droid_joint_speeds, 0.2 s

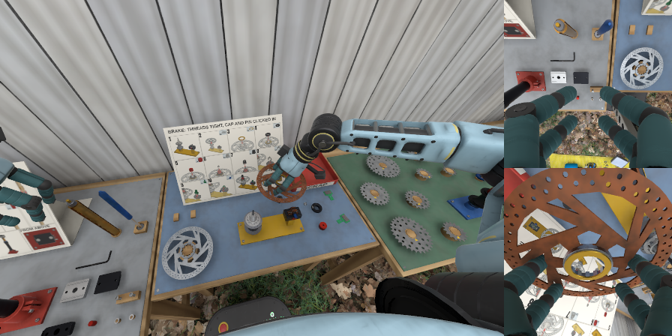R joints 101 65 -110 120 -90 55 92, 456 -168 944, 22 34 -91, -80 60 4, 81, tips 19 -48 131, 19 49 131, -19 40 132, -19 -37 132. L joints 148 82 -126 119 -73 105 -53, 369 351 1099, 0 0 -100, 0 -100 0, 24, tips 19 20 131, 19 -20 131, -19 -20 131, -19 20 131. Torso joints 698. Base. Camera 129 -16 1395, 64 -14 -76, -21 -98 0

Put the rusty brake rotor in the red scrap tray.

[0.01, 0.05, -0.06, -0.52, 0.09, 0.02, 0.10, 0.43, 0.000, 0.036, -0.003, 0.000, -0.048, -0.008, 0.000, -0.043, -0.006, 0.000, 0.008, -0.002, 0.00, 0.00, 0.00, 0.00, 0.00, 0.00, 0.00, 0.79, 0.000, 0.000, 0.000, 0.000, 0.000, 0.000, 0.000, 0.000, 0.000, 0.000, 0.000, 0.000, -0.001, 0.000, 0.000, 0.00]
